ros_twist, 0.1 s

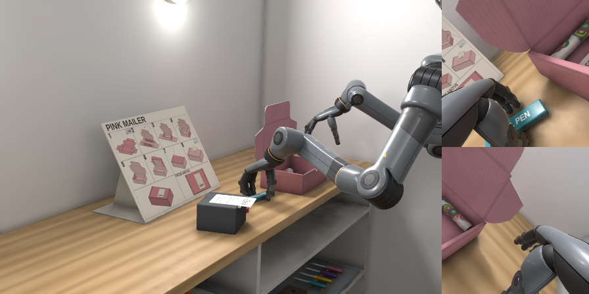R 538 -252 970, 4 -1 -100, 99 13 4, 96, tips 17 -13 122, 29 106 123, 6 107 125, -18 107 121. L 563 201 866, 0 0 -100, -99 16 0, 46, tips 16 -16 124, 26 -78 125, 6 -78 125, -15 -78 121. Base. Camera -218 1747 1406, 50 -84 -22, -85 -52 2

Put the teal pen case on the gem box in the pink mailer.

right_twist: {linear: {x: 0.000, y: 0.000, z: 0.000}, angular: {x: 0.00, y: 0.00, z: 0.00}}
right_gripper: {position: 0.096}
right_thumb: {thumb_x: 0.000, thumb_y: 0.000, thumb_z: 0.000}
right_index: {index_x: 0.000, index_y: 0.000, index_z: 0.000}
right_middle: {middle_x: 0.000, middle_y: 0.000, middle_z: 0.000}
right_ring: {ring_x: 0.000, ring_y: 0.000, ring_z: 0.000}
left_twist: {linear: {x: 0.000, y: 0.000, z: 0.000}, angular: {x: 0.00, y: 0.00, z: 0.00}}
left_gripper: {position: 0.040}
left_thumb: {thumb_x: -0.003, thumb_y: -0.040, thumb_z: -0.001}
left_index: {index_x: -0.005, index_y: 0.041, index_z: 0.000}
left_middle: {middle_x: 0.000, middle_y: 0.046, middle_z: -0.001}
left_ring: {ring_x: 0.007, ring_y: 0.039, ring_z: 0.000}
cmd_vel: {linear: {x: 0.000, y: 0.000}, angular: {z: 0.00}}
